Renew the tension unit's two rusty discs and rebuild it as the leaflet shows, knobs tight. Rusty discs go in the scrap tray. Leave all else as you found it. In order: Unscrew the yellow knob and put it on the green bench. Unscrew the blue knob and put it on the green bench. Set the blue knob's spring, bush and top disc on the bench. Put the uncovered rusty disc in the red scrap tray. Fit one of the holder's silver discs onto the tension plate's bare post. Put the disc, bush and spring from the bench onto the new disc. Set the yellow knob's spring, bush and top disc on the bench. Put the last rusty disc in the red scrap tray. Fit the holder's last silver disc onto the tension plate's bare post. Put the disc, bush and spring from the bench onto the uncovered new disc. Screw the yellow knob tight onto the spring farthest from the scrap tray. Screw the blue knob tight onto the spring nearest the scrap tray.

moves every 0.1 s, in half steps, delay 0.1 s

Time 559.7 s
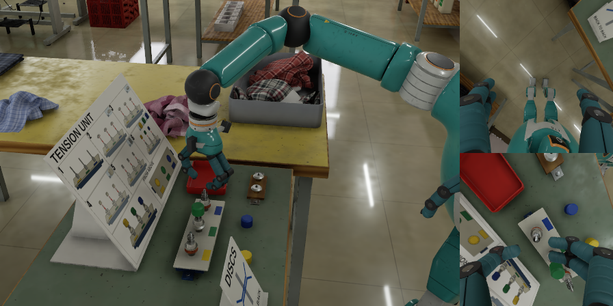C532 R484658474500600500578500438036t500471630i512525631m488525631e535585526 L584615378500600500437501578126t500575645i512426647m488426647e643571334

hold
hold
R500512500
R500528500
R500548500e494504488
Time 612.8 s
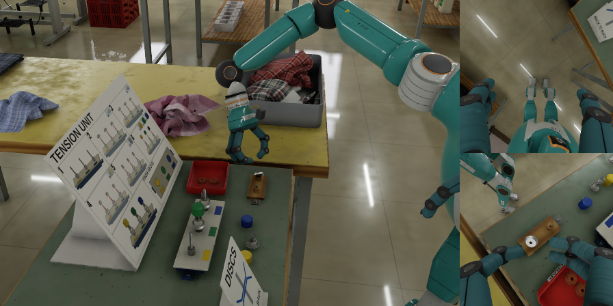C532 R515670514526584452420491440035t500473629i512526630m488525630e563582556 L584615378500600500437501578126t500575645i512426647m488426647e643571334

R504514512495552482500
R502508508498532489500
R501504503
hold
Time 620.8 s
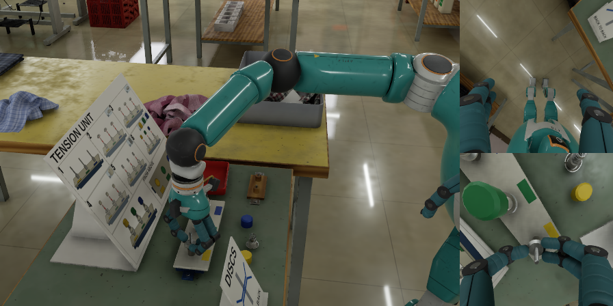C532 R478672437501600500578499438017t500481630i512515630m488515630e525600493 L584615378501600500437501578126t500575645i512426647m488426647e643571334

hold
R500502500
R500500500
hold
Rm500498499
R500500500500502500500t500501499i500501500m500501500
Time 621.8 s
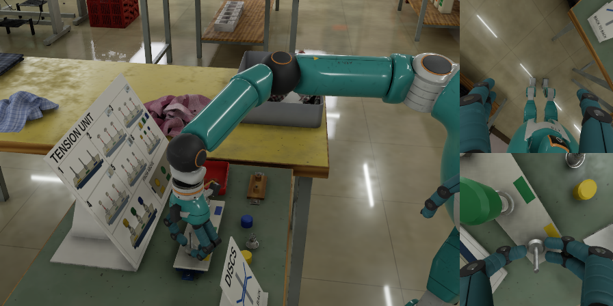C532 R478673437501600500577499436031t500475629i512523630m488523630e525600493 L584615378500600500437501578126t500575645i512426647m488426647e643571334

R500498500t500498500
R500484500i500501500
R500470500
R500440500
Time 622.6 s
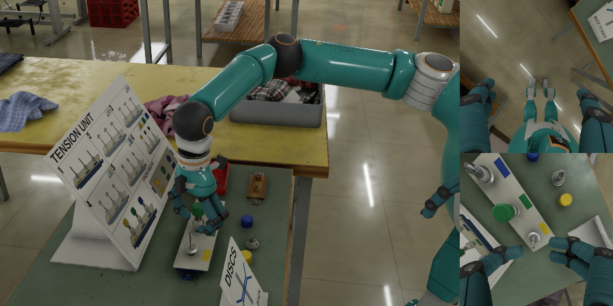C532 R486656440500600500576500435036t500473629i512526630m488526630e526591501 L584615378501600500437501578126t500575645i512426647m488426647e643571334

R594496540e520474577
R592518539501498498500e520488570
R586540537e517496556
R566562528499498497500e509510536
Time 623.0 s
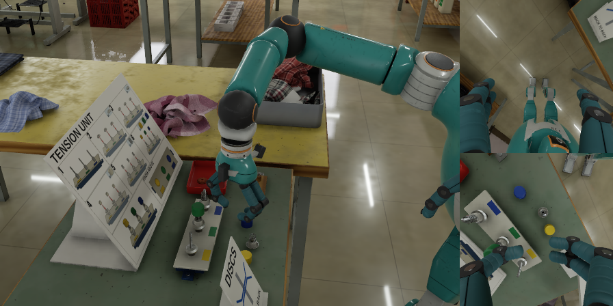C532 R505659448499600500577501436036t500473629i512526630m488526630e531587516 L584615378501600500437501578126t500575645i512426647m488426647e643571334

R542574517499496497500e502520518
R520564509e498518506
R508544503e497512498
R500520500
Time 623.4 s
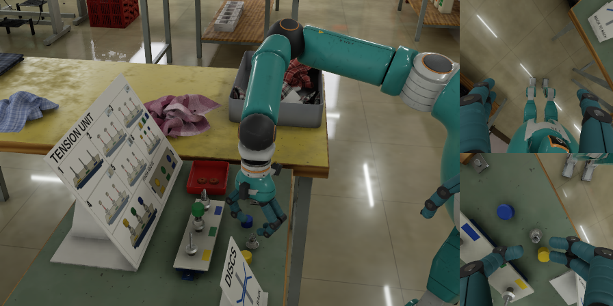C532 R511672450500600500578500437036t500473629i512526630m488526630e530591518 L584615378501600500437501578126t500575645i512426647m488426647e643571334

R500506500
hold
hold
hold
R499510502
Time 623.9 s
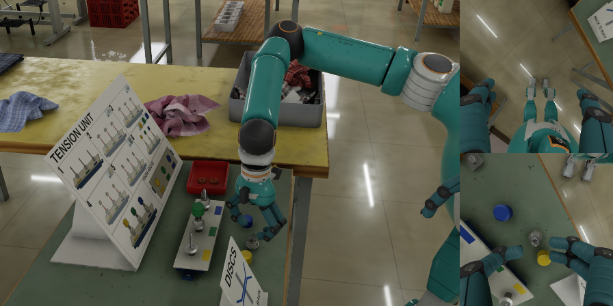C532 R511673450500600500578500437036t500473629i512526630m488526630e530591518 L584615378500600500437501578126t500575645i512426647m488426647e643571334

R499522502
R499536502
R499546502
R499540502
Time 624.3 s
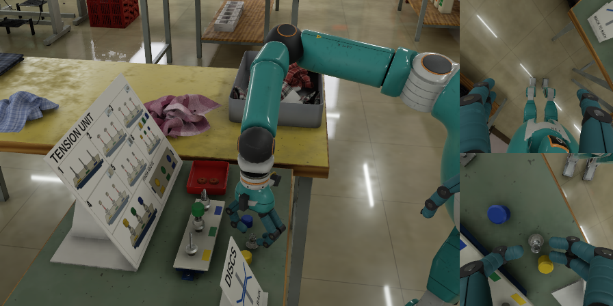C532 R511680451500600500578500437036t500473629i512526630m488526630e529594517 L584615378500600500437501578126t500575645i512426647m488426647e643571334

R500528500
R502514501
hold
hold
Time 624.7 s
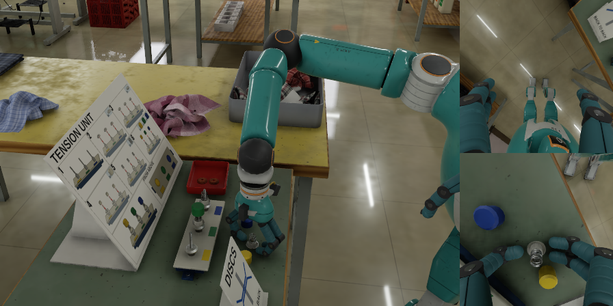C532 R511684451500600500578500437036t500473629i512526630m488526630e529595516 L584615378500600500437501578126t500575645i512426647m488426647e643571334

hold
Rt500509500i500492500m500492500
Rt500502500i500499500m500499500
Rt500503499i500498499m500498499
Rt500502500i500495500m500495500
Ri500495500m500495500
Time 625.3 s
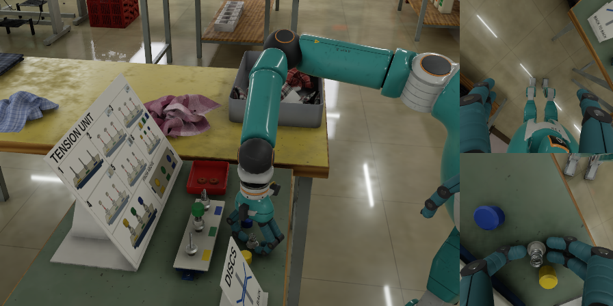C532 R511684451500600500578500437028t500477629i512522630m488523630e529595516 L584615378500600500437501578126t500575645i512426647m488426647e643571334

hold
Rt500503500i500496500m500496500
Rt500503500
Rt500499500i500501500m500499500
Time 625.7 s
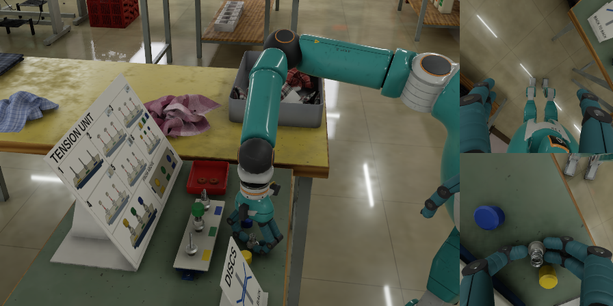C532 R511684451500600500578500437020t500480630i512517630m488518630e529595516 L584615378500600500437501578126t500575645i512426647m488426647e643571334

Rt500500498i500500499m500499499
Rt500501498i500499499m500498499
Rt500503498i500497499m500497499
Rt500503499
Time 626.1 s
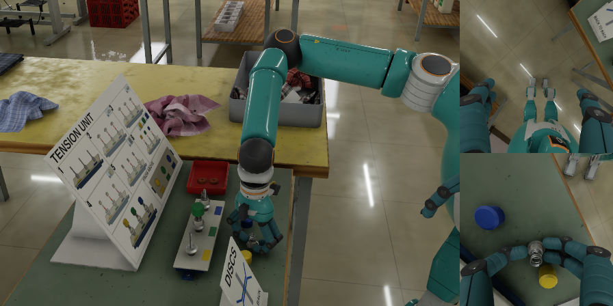C532 R511684451500600500578500437020t500480628i512516630m488517630e529595516 L584615378501600500437501578126t500575645i512426647m488426647e643571334

Rt500504499i500497499m500496499
Ri500497499
Rt500505499m500495499
Rt500505498i500496499m500495498
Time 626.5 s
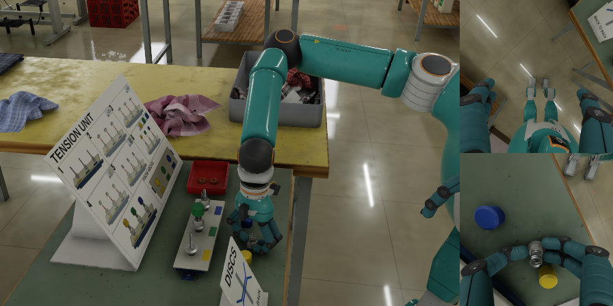C532 R511684451500600500578500437019t500480629i512515630m488517630e529595516 L584615378500600500437501578126t500575645i512426647m488426647e643571334

R500496500
R500490500
R498474499
R498456499t500504498i500497498m500495498
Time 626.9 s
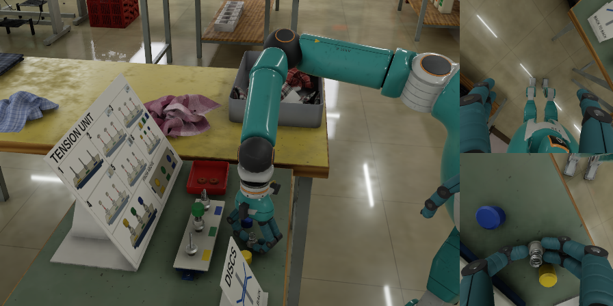C532 R511683451500600500578500437018t500481629i512515630m488517630e529594517 L584615378501600500437501578126t500575645i512426647m488426647e643571334

R500440500i500498499m500496499
R500430500
R491426496e507474505
R481426492t500503499e506470499
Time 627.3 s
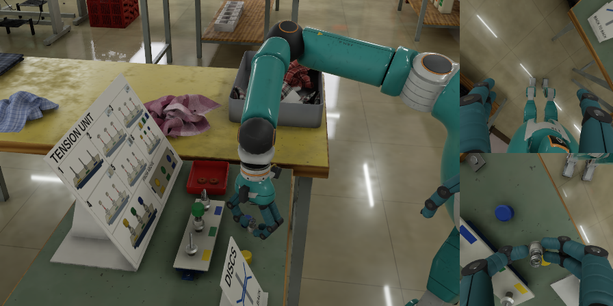C532 R511669451500600500578500437018t500481629i512515630m488517631e531589519 L584615378500600500437501578126t500575645i512426647m488426647e643571334

R469434486e499482487
R454448478e492494473
R442466472e488496460
R434480469e485502451
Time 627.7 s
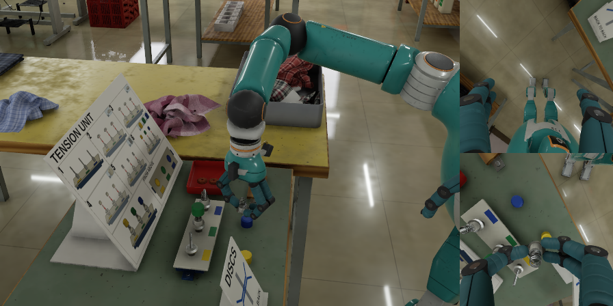C532 R503656447501600500578499437018t500480630i512514630m488516631e530586514 L584615378501600499437501578126t500575645i512426647m488426647e643571334

R431490469
R430498468
R434502472t500505498m500496498
R443502473501500503500i500497499m500495498
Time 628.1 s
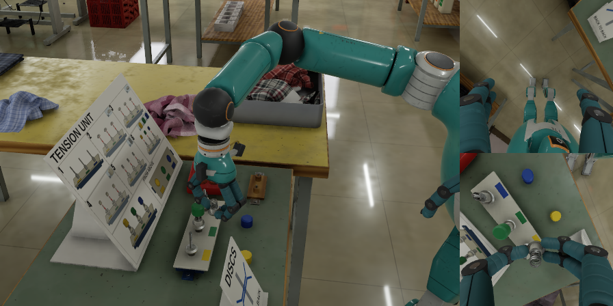C532 R487654440501600500578499437018t500480630i512514630m488516631e526589501 L584615378501600499437501578126t500575645i512426647m488426647e643571334

R456500479t500505497i500497498
R470500487
R485500494
R494500498
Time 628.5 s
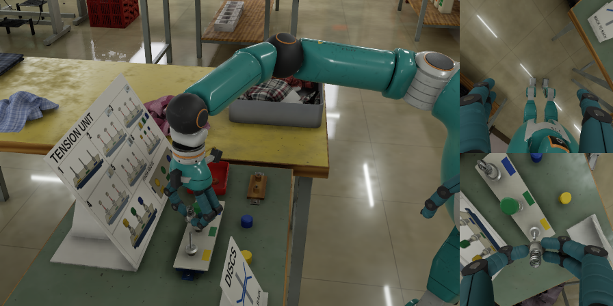C532 R479654437501600500578500437018t500481630i512514630m488516631e526591494 L584615378501600499437501578126t500575645i512426647m488426647e643571334

hold
hold
hold
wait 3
R502508501
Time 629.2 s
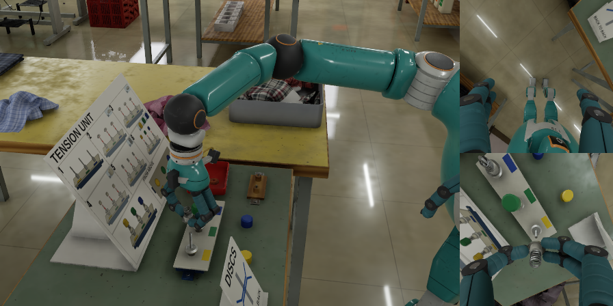C532 R478654436500600500578500437018t500481630i512514630m488516631e526591494 L584615378500600500437501578126t500575645i512426647m488426647e643571334

R503516502
R502528504
R502534504
R502528501
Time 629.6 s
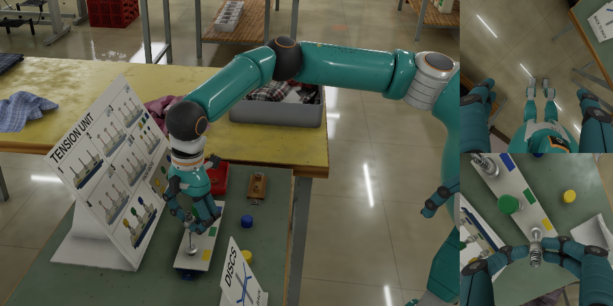C532 R479659437500600500578500437018t500481630i512514630m488516631e525594495 L584615378500600500437501578126t500575645i512426647m488426647e643571334

R500520500
R500514500
R500510500
R500508500e501494498
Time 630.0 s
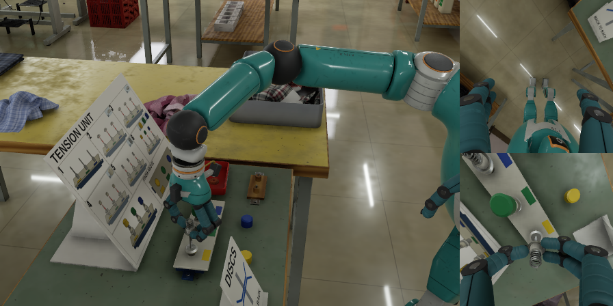C532 R479662437500600500578500437018t500480629i512514630m488516631e525595495 L584615378500600500437501578126t500575645i512426647m488426647e643571334

Re499498497
hold
R502504501
R502500501
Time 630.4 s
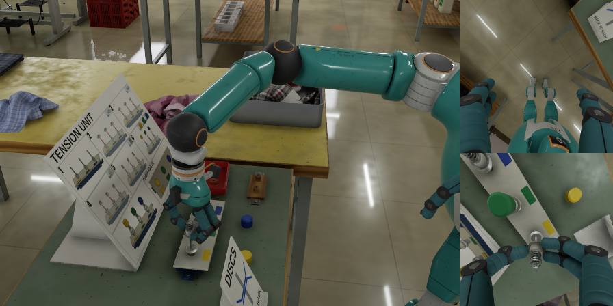C532 R479663437500600500578500437018t500480629i512514630m488516631e525595494 L584615378501600500437501578126t500575645i512426647m488426647e643571334

R502506501
R502516501
R502530501
R502538501
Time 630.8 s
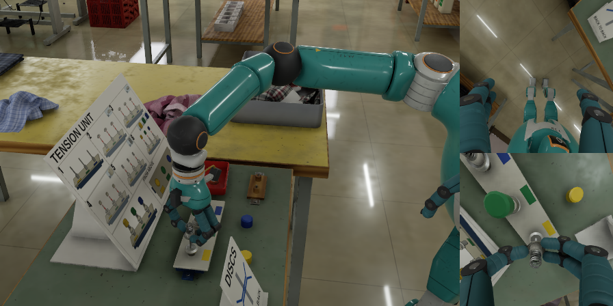C532 R479666437500600500578500437018t500480629i512514630m488516631e525596494 L584615378500600500437501578126t500575645i512426647m488426647e643571334

R502534501
R502522501
R502512501
hold
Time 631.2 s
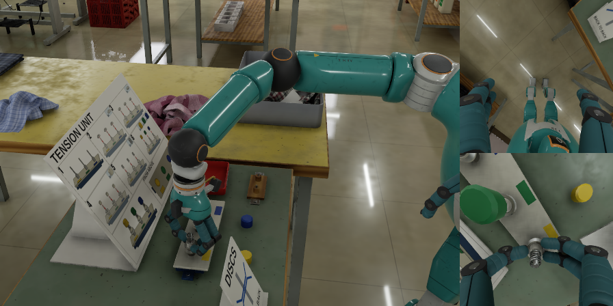C532 R479672437500600500578500437018t500480629i512514630m488516631e525599494 L584615378501600500437501578126t500575645i512426647m488426647e643571334

hold
Rt500504498i500498499m500496498
R502500501500502500500t500501500i500499500m500499500
R502500501500504500500t500499500i500501500m500501500
R502500501500504500500t500498500i500503500m500502500
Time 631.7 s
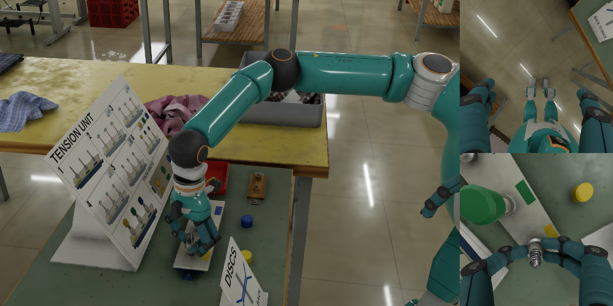C532 R479672437500600500577500436019t500480629i512514630m488516631e525599494 L584615378501600500437501578126t500575645i512426647m488426647e643571334

Rt500496500i500504500m500504500
R500498500500502500500t500495500i500505500m500505500
R500488500t500495500i500509500m500508500
R500474500m500506500
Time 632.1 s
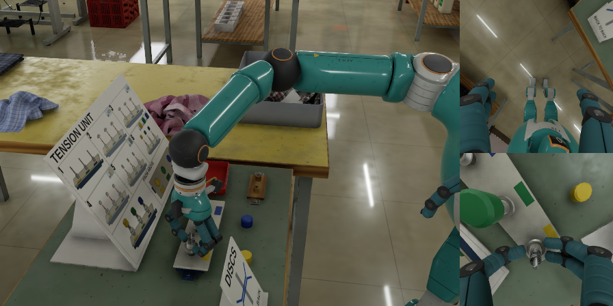C532 R479671437500600500576500435029t500475629i512520630m488522631e525598494 L584615378501600500437501578126t500575645i512426647m488426647e643571334

R498456499e503476502
R498442499e503470499
R500450500
R500466500
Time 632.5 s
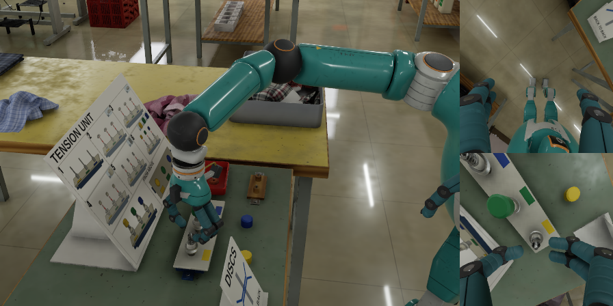C532 R479660437500600500576500435035t500473629i512525630m488525631e525593495 L584615378500600500437501578126t500575645i512426647m488426647e643571334

R500484500
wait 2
Ri500501501
Rt500495506i500506506m500506505
Rt500481515i500521515m500520514
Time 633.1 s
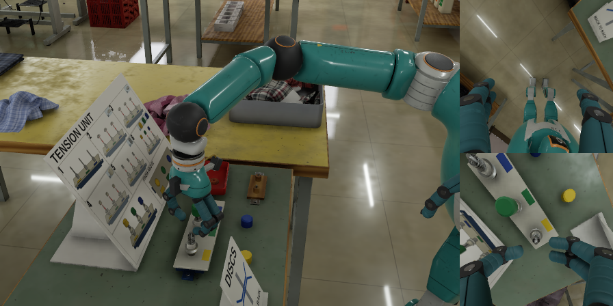C532 R479658437500600500576500435038t500472631i512527632m488527632e525593495 L584615378500600500437501578126t500575645i512426647m488426647e643571334

Rt500463517i500537516m500537516
Rt500464510i500540509m500540509
Rt500471501i500527502
Ri500513499m500513499
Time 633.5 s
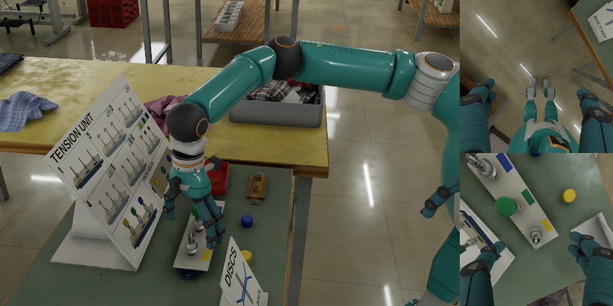C532 R479658437500600500576500435121t500432647i512570647m488569647e525593495 L584615378500600500437501578126t500575645i512426647m488426647e643571334

hold
Rm500502500
R500498500t500504500i500496500m500495500
R500488500t500513500i500488500m500488500
R501476498i500488500m500488500
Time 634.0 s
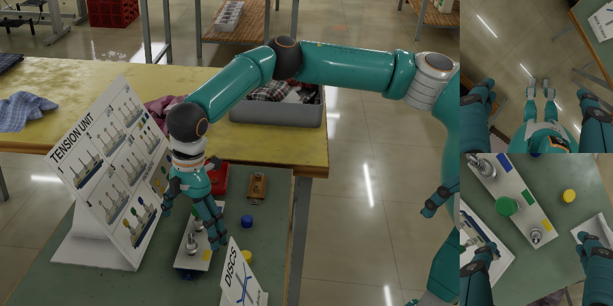C532 R479657437500600500576500435120t500431646i512569647m488568647e525592495 L584615378501600500437501578126t500575645i512426647m488426647e643571334

R506470499t500510500i500489500m500489500
R512466501t500507500i500489500m500489500
R518468503t500505500i500489500m500489500
R525472503500502500500t500505500i500489500m500489500
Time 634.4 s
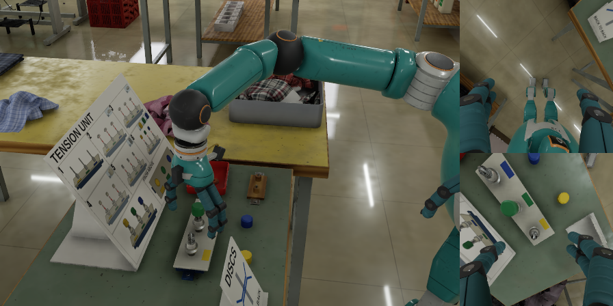C532 R482650437500600500576500435094t500442646i512554647m488553647e526589497 L584615378500600500437501578126t500575645i512426647m488426647e643571334

R532480503t500506500i500489500m500489500
R535488502t500507500i500489500m500489500
R538494502t500508500i500489500m500488500
R538498502t500509500i500488500m500488500
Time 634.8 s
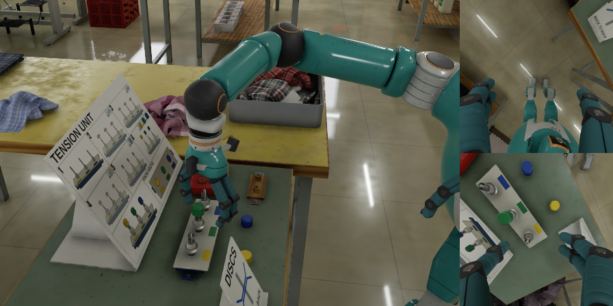C532 R489647438499600500576500434074t500450646i512541647m488540647e527587502 L584615378501600500437501578126t500575645i512426647m488426647e643571334

R538500502t500509500i500489500m500490500e504488515
R538502502t500509500i500495500m500495500
R538508502t500509500i500496500m500496500
R535514502t500511500
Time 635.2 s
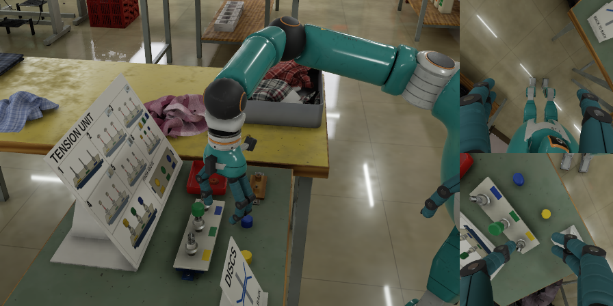C532 R498648438500600500575501434054t500461646i512532647m488532647e528585506 L584615378500600500437501578126t500575645i512426647m488426647e643571334

R530520502t500502499i500495499m500496499
R526526501t500503500i500499500m500499500
R522530503t500503499i500498499m500499499
R518534503t500507499i500497499m500497499
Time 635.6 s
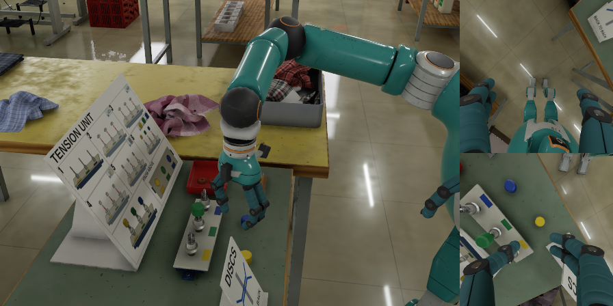C532 R504653439500600500575500434046t500466646i512529647m488529647e528587508 L584615378501600500437501578126t500575645i512426647m488426647e643571334

R514536500t500501500i500500499m500500499
R512536501t500500501i500502501m500502501
R509536501
R507538500
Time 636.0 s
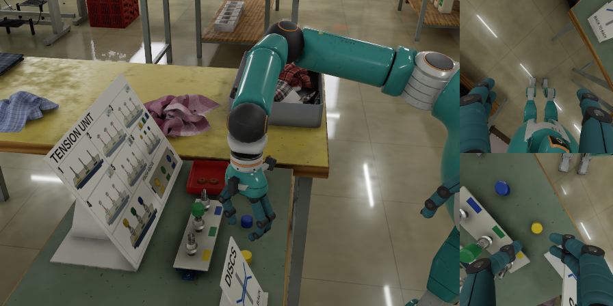C532 R506661439500600500575500434045t500468646i512530647m488530647e528589508 L584615378500600500437501578126t500575645i512426647m488426647e643571334

R504540501t500501500
R503538499e497508498
R502532501e497506498
R500526500e498506496
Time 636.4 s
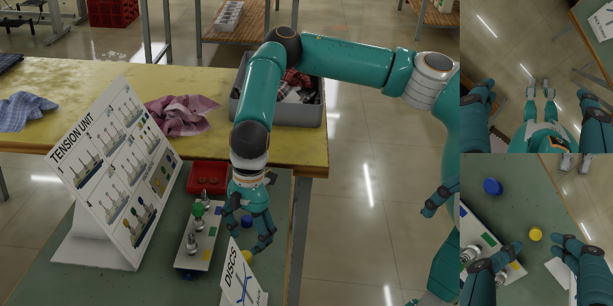C532 R507669439500600500575500434045t500469646i512530647m488530647e527592507 L584615378500600500437501578126t500575645i512426647m488426647e643571334

R500516500
hold
hold
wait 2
R499506502t500502499i500498499m500498499
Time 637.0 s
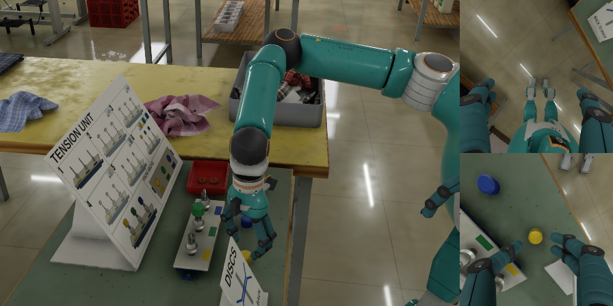C532 R507671439500600500575500434045t500469646i512530647m488530647e527592507 L584615378500600500437501578126t500575645i512426647m488426647e643571334

R498516503t500505499i500496499m500496499
R498528503t500504500i500496500m500496500
R499534502t500502500i500499500m500499500
R499530502t500505499i500496499m500496499
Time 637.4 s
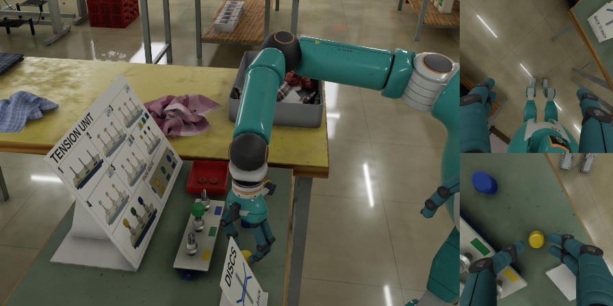C532 R507677439500600500575500434037t500473645i512527647m488527646e527595506 L584615378500600500437501578126t500575645i512426647m488426647e643571334

R499520502t500501500i500499500m500499500
Rt500504500i500497500m500497500
Rt500500501i500500501m500500501
R501500498t500499500
